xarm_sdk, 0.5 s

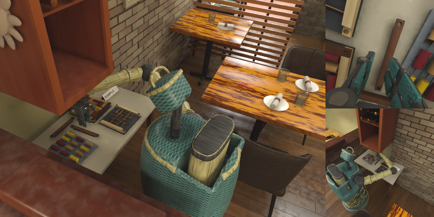R 684 -3 74, -1 -1 -100, -17 99 0, 32. Base. Camera -339 755 1202, 40 -66 -64, -83 -55 5
arm.set_servo_cartesian([684.1, -2.6, 74.5, -179.8, -0.6, -170.3])
arm.set_gripper_position(239)
base.move(0.0, 0.0, 0.0)

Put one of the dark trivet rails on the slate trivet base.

arm.set_servo_cartesian([702.7, 20.0, 72.8, -179.7, 0.0, -169.4])
